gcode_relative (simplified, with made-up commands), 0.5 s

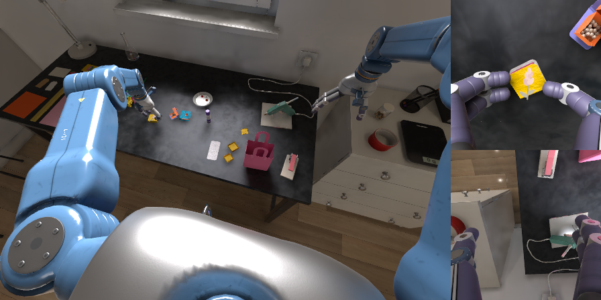R 659 -225 995, 0 0 -100, 0 100 0, 126, tips 0 -75 146, 12 74 147, -12 74 147. L 606 536 770, 4 3 -100, -25 -97 -4, 39, tips 0 29 130, 12 -26 131, -12 -27 131. Camera 143 19 1492, 47 14 -87, 28 -96 -1

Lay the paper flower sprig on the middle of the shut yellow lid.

T2 G91 G1 X-0.3 Y0.0 Z3.3 A0.0 B0.0 C0.0 S40.2
